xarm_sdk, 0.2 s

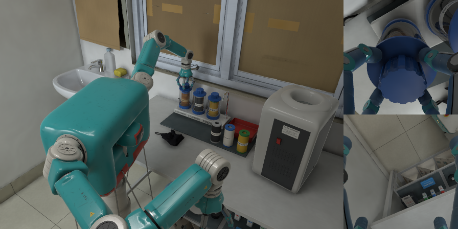R 478 -233 321, 0 0 -100, 0 100 0, 126, tips 0 -73 123, 72 0 123, 0 72 123, -72 0 123. L 108 801 202, 1 1 -100, 100 4 1, 58, tips 0 35 123, 36 0 123, 0 -35 123, -35 0 123. Base. Camera 549 -751 1020, -27 79 -54, 95 33 0
right.set_servo_cartesian([477.6, -233.1, 321.1, -180.0, -0.1, -180.0])
right.set_gripper_position(850)
right.move_thumb(0.0, -72.6, 123.2)
right.move_index(72.4, 0.0, 123.3)
right.move_middle(0.0, 72.4, 123.3)
right.move_ring(-72.4, 0.0, 123.3)
left.set_servo_cartesian([108.4, 800.7, 201.6, 179.4, -0.3, 92.4])
left.set_gripper_position(388)
left.move_thumb(0.0, 35.5, 123.5)
left.move_index(35.9, 0.0, 122.8)
left.move_middle(0.0, -35.5, 123.0)
left.move_ring(-35.4, 0.0, 123.2)
base.move(0.0, 0.0, 0.0)

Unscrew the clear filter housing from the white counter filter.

right.set_servo_cartesian([477.8, -233.1, 321.1, -180.0, -0.1, -180.0])
left.set_servo_cartesian([109.0, 800.7, 201.6, 179.5, -0.5, 63.3])
left.set_gripper_position(387)
left.move_index(35.8, 0.0, 122.8)
left.move_middle(0.0, -35.4, 123.1)
left.move_ring(-35.5, 0.0, 122.5)
base.move(0.2, 0.0, 0.0)
